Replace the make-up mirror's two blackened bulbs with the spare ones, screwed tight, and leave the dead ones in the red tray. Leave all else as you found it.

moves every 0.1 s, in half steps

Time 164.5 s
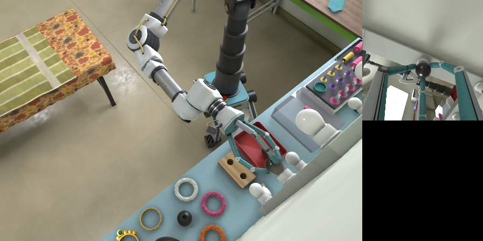C562 R554689316564500423502600501037t500475698i525513699m481511698e455704442

R496498504410500608500
R496498504410500608500
R496496504410500608500i473483490m523495492
R496494504410500608500
R497494506410500608500
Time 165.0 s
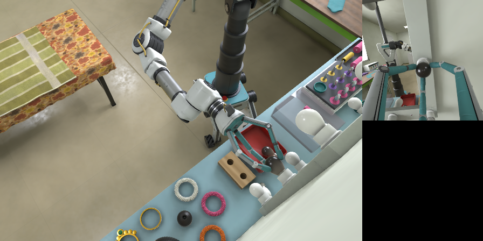C562 R554689316564501423434552446037t500475698i526513699m482512698e458710443

R497492506410500605500
R497492506417500598500
R499492507426500587500
R499490507441500568500t501516496i472484490m522493493
R500490508458500548500
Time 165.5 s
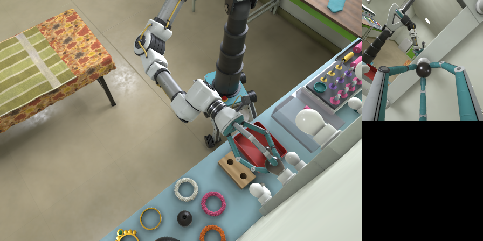C562 R553690315564501423426471439037t500476698i526514699m482513698e459712444

R500490508476500527500
hold
Rt501514496
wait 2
R503494506500500500500
hold
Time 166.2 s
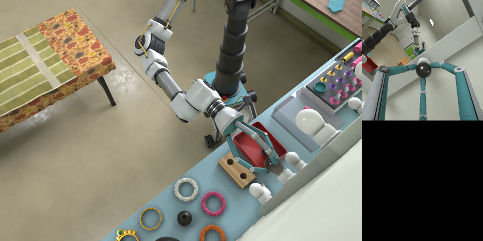C562 R553690315564501423430459442037t500476698i525514699m481513699e459712444

hold
Rt501514496m521493492
R503496506500500500500
Rt501514496
Rt501514497i472483490m521493493
Rt501514497
Rt501510497i480488493m515495495
R501492507t500503499i494496499m504499499
R501490507500502497500t500499500i501500500m499500500
